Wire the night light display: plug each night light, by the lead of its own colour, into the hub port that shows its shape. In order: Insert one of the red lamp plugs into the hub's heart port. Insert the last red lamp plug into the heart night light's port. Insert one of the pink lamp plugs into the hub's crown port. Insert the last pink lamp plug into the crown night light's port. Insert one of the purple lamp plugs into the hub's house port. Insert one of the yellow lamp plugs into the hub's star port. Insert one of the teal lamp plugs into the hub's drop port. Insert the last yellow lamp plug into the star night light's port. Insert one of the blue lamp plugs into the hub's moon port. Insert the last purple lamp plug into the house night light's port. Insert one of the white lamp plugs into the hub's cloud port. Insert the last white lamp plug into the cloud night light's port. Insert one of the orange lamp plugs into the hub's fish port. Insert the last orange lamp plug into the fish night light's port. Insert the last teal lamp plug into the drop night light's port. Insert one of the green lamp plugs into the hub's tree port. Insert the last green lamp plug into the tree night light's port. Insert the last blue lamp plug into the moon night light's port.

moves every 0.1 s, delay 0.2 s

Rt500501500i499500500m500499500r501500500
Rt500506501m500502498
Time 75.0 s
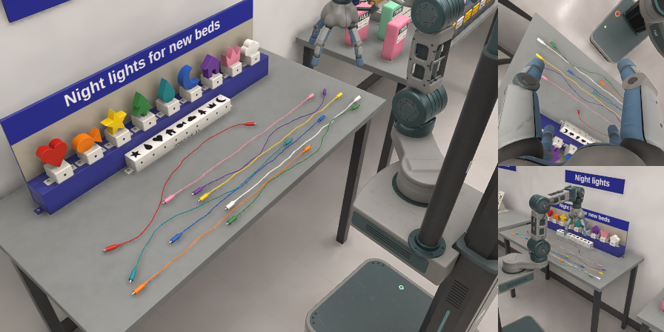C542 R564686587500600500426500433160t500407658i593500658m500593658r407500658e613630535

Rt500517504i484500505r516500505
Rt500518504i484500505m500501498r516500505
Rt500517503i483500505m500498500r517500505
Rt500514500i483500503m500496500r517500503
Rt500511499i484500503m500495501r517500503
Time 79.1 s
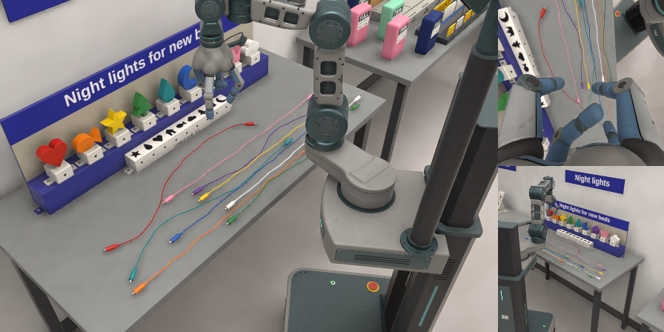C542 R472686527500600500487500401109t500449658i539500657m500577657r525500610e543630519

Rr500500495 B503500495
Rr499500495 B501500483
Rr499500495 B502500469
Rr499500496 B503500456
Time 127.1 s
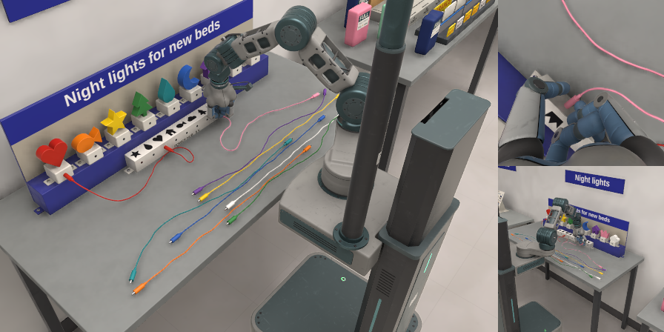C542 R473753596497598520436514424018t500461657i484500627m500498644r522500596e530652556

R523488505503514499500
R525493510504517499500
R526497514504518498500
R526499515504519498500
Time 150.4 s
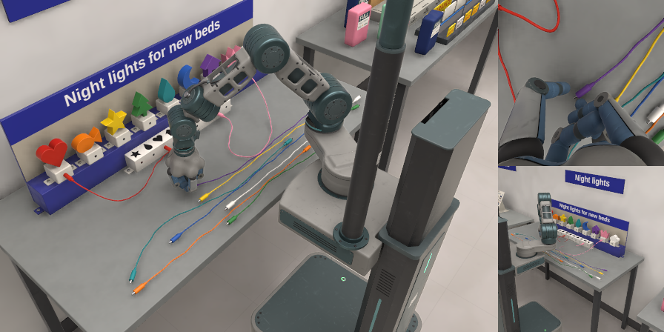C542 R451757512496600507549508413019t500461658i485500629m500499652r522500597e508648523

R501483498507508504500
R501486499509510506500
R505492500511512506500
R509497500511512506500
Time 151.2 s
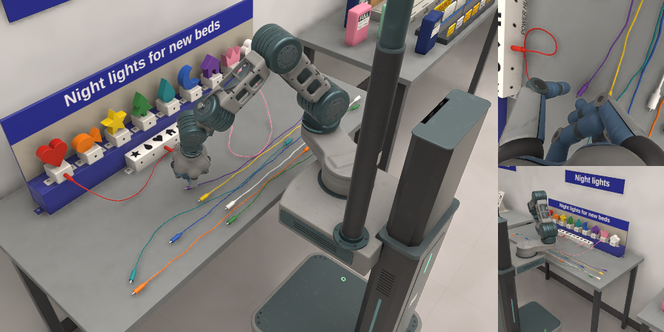C542 R455748512488594531523533408019t500461658i485500629m500499652r522500597e514644515

R504502500505504501500
R502502500503502501500
R502501500
hold
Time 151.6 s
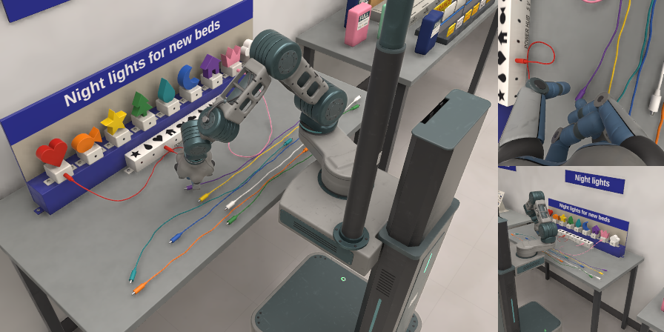C542 R457749513488591540515541410019t500461658i485500629m500499652r522500597e513645510

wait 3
Rm500495495
hold
hold
Rm500495495
Rm500495495
Rm500495495
Rm500494494
Rm500494494
Rm500494494
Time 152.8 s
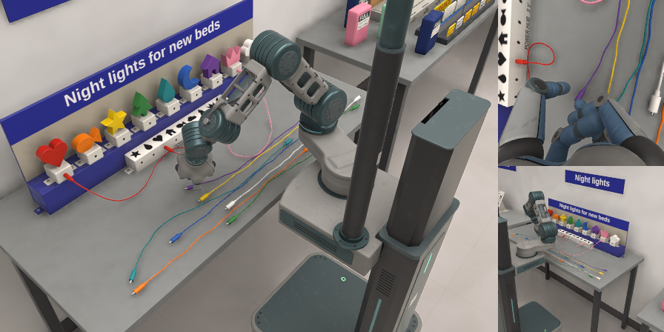C542 R457749513488591541514542410017t500461658i484500628m500497647r522500596e513645509

Rm500493494
Rm500493494
Rm500493493
hold
R500504501
R499509501m500493493
R499516501
R500521500m500492493
R500521500m500492492
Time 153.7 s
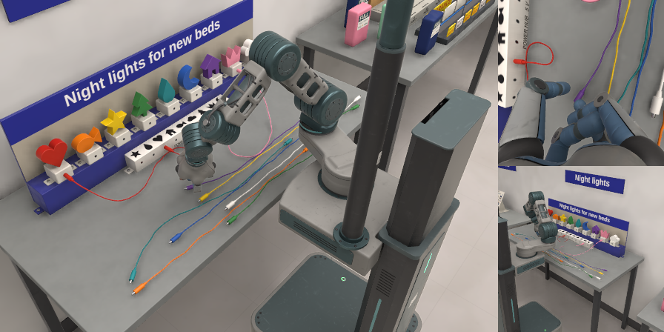C542 R457751513488591541515542410016t500461658i484500627m500496646r522500596e512646509

R500517500e494510496
R500512500500500500500e498509498
R500507500
R500503500m500492492
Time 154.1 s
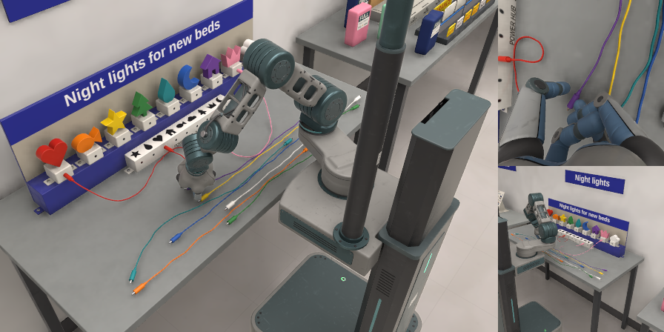C542 R457759513488591541514542410016t500461658i484500627m500496645r522500596e509650507

hold
hold
Rm500492492
Rt500511500
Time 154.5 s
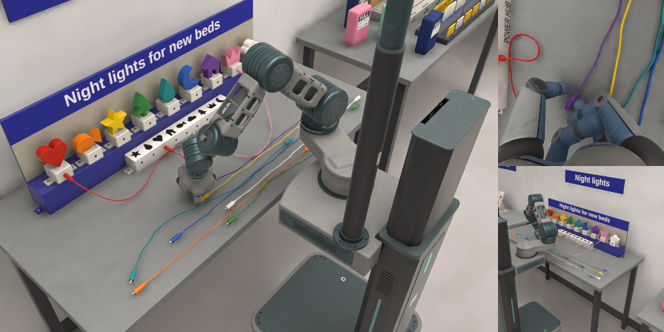C542 R457761513488591541514542410016t500461658i484500626m500496645r522500596e509652507

Rt500513501
Rt500514500
Rt500509500
Rt500514497
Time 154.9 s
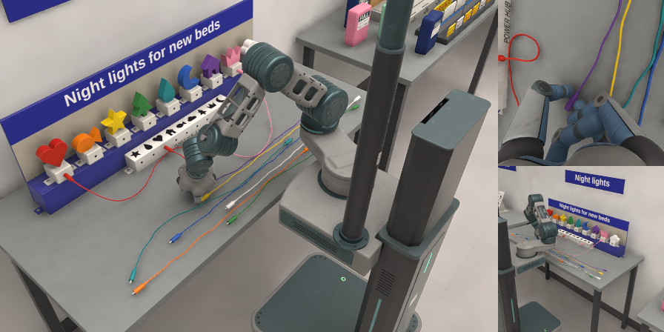C542 R457761513488591541514542410007t500470659i483500626m500496644r522500596e509652507

Rt500518495m500491492
Rt500521493
Rt500523489
Rt500523487m500488489
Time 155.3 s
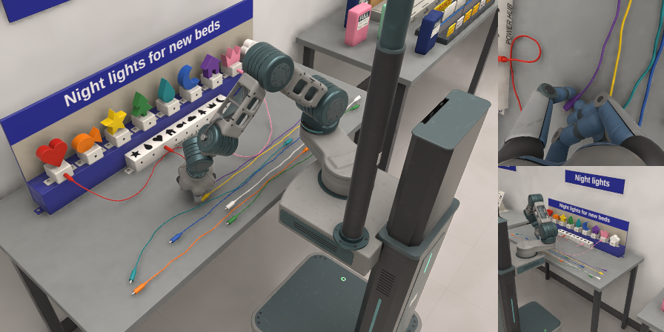C542 R457761513488590541514543411003t500475660i484500627m500497645r522500596e509652507

Rt500521489m500488489
Rt500520489
Rt500519489
Rt500518489
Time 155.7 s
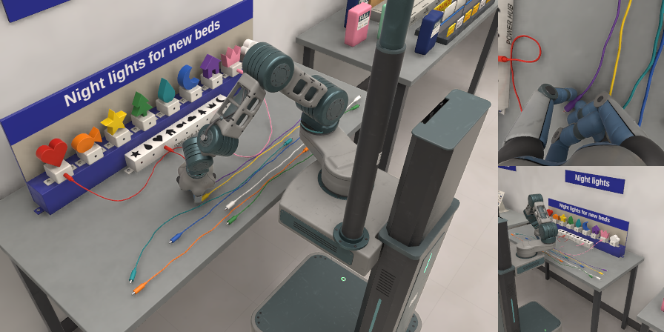C542 R457761513488590541514543411002t500478658i484500628m500499646r522500596e509652506

R500501499
R500497499
R500491500
R500482504499504500500
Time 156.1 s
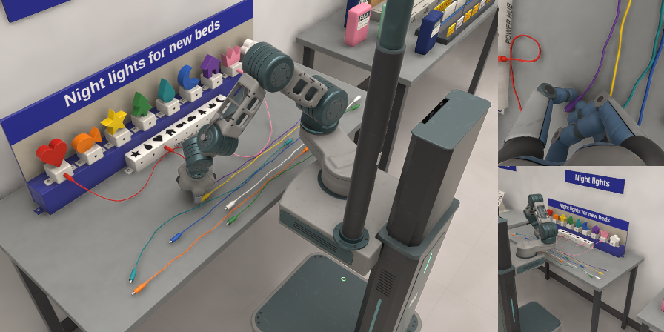C542 R457761513488590541514542411003t500478657i484500628m500500646r522500596e509652507

R499475508497508499500
R497474515496512499500
R496476522495515499500
R496479527495517500500
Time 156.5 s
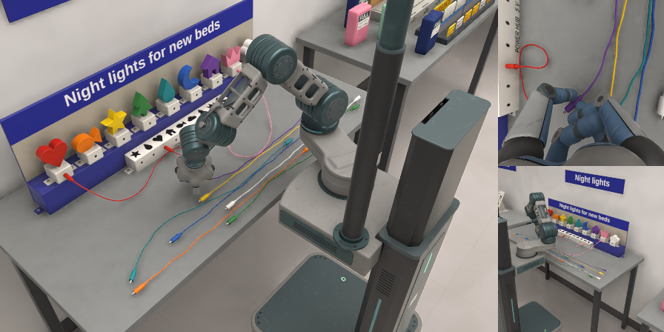C542 R457752515492592539508540408003t500478656i484500628m500500646r522500596e511648510

R496481530495517500500
R496484532495517500500
R495487532495517501500
R496489534495517501500
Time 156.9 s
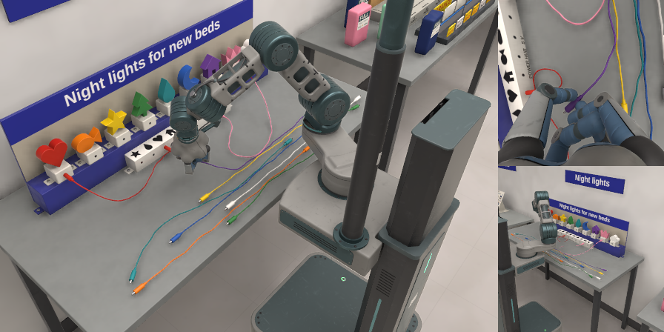C542 R455744527501595533485532407003t500478656i484500628m500500646r522500596e512645519

R496492534495517501500
R496498534495517502500
R496507531495517502500
R496518523495517502500
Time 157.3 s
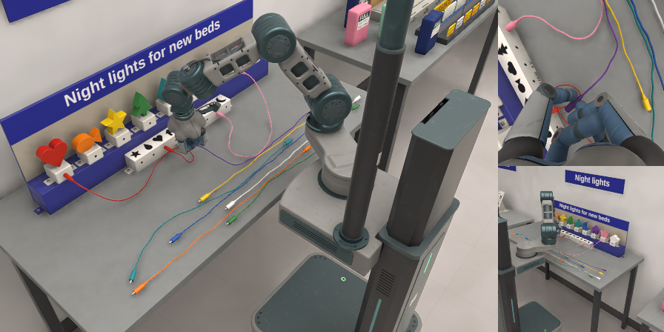C542 R454740541507597524460525412003t500479656i484500628m500500646r522500596e513644528

R493526515495516503500e490515515
R489525513496515503500e488517513
R486519514497513503500e487517512
R484514514498507502500
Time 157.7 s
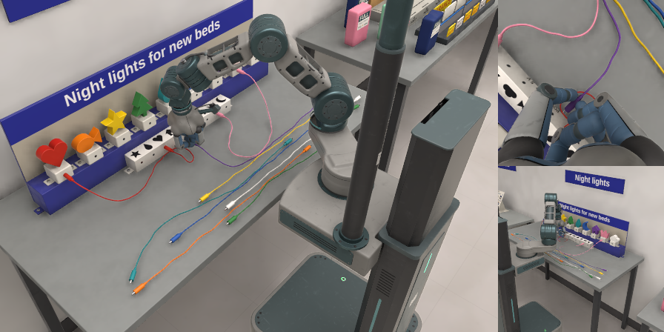C542 R452748550508598516439517423003t500479656i484500628m500500646r522500596e510648536

R485510513
R488507509500500501500
R493504505
R497501502
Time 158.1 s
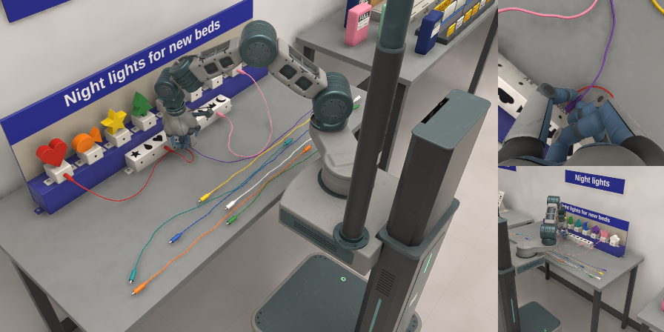C542 R446754556508599512432514428003t500479656i484500628m500500646r522500596e504654540

hold
R500500500
hold
hold
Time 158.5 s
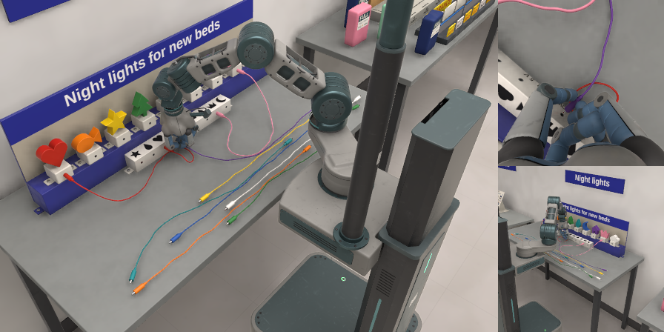C542 R444754557507599513432514428003t500479656i484500628m500500646r522500596e502656541

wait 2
R498500501500501500500
R496500502500502499500
R495500503
R496500503
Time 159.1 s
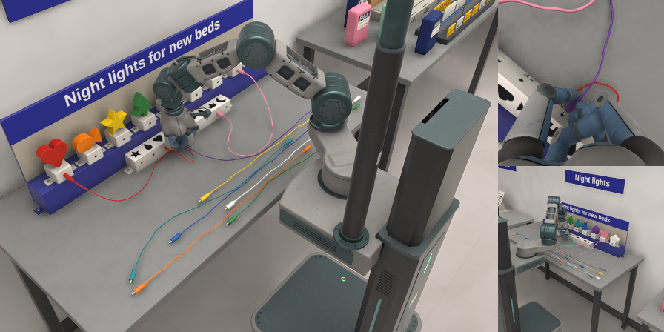C542 R444754557507599513431514429003t500479656i484500628m500500646r522500596e502656541

R497500504
R497499504
R496499503
R495499504
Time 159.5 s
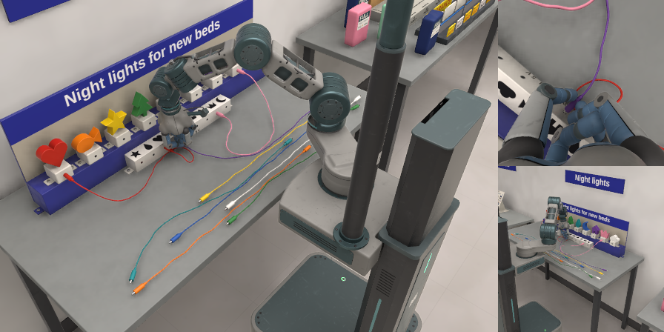C542 R442754558508599512431515430003t500479656i484500628m500500646r522500596e500657541

hold
hold
R498500502
R501501501
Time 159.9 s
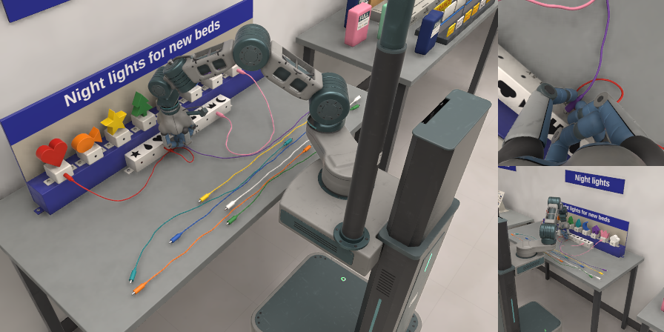C542 R442754558509599512431515430003t500479656i484500628m500500646r522500596e499657541

R502501499
R502500498
hold
R499500501
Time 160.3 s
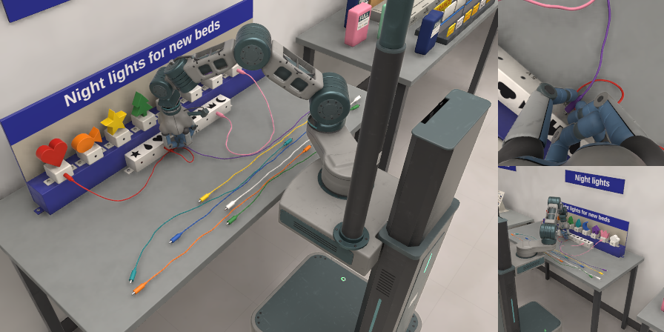C542 R443755559508599513430515430003t500479656i484500628m500500646r522500596e500657541

R497500503
R496500503
R496499503
R495499504
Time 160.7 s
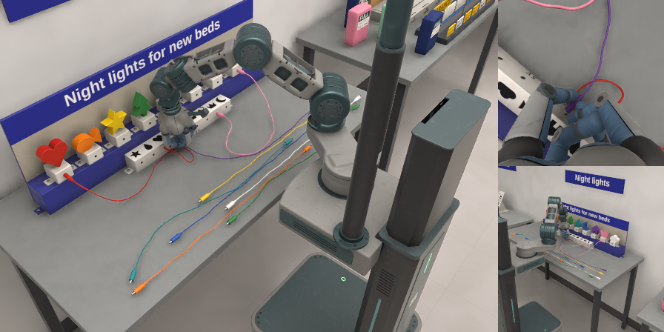C542 R443755559508599512431515430003t500479656i484500628m500500646r522500596e500657541

hold
hold
hold
R498499502
